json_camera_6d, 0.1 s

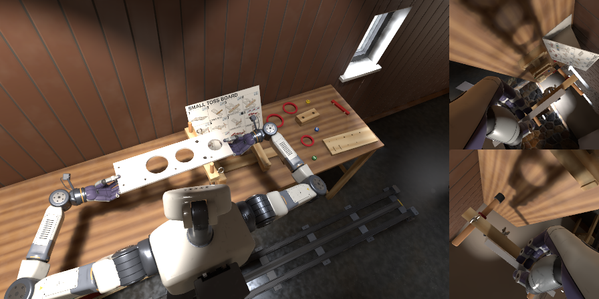R -1 -31 1278, -76 0 -65, -51 63 59, 8, tips 15 34 124, 21 57 125, 4 57 125, -12 53 121, -28 54 109. L -420 115 1153, 84 -53 -13, -35 -35 -87, 7, tips 15 -35 124, 21 -57 126, 4 -57 125, -12 -53 120, -28 -53 110. Base. Camera 1362, 6 -54 -84
{"right": {"position": [-0.001, -0.031, 1.278], "rotation": [-0.407, -0.780, 0.475, -0.513, 0.626, 0.587], "gripper": 0.008, "thumb": [0.015, 0.034, 0.124], "index": [0.021, 0.057, 0.125], "middle": [0.004, 0.057, 0.125], "ring": [-0.012, 0.053, 0.121], "little": [-0.028, 0.054, 0.109]}, "left": {"position": [-0.420, 0.115, 1.153], "rotation": [-0.413, -0.775, 0.478, -0.353, -0.348, -0.868], "gripper": 0.007, "thumb": [0.015, -0.035, 0.124], "index": [0.021, -0.057, 0.126], "middle": [0.004, -0.057, 0.125], "ring": [-0.012, -0.053, 0.120], "little": [-0.028, -0.053, 0.110]}, "base": [0.000, 0.000, 0.000]}

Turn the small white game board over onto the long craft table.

{"right": {"position": [-0.001, -0.031, 1.276], "rotation": [-0.408, -0.781, 0.473, -0.522, 0.624, 0.582], "gripper": 0.000, "thumb": [0.016, 0.058, 0.115], "index": [0.021, 0.046, 0.121], "middle": [0.005, 0.049, 0.121], "ring": [-0.012, 0.049, 0.119], "little": [-0.028, 0.054, 0.109]}, "left": {"position": [-0.419, 0.114, 1.152], "rotation": [-0.412, -0.780, 0.471, -0.360, -0.336, -0.871], "gripper": 0.000, "thumb": [0.016, -0.058, 0.115], "index": [0.020, -0.042, 0.120], "middle": [0.004, -0.053, 0.123], "ring": [-0.012, -0.054, 0.120], "little": [-0.028, -0.054, 0.110]}, "base": [0.000, 0.006, 0.000]}
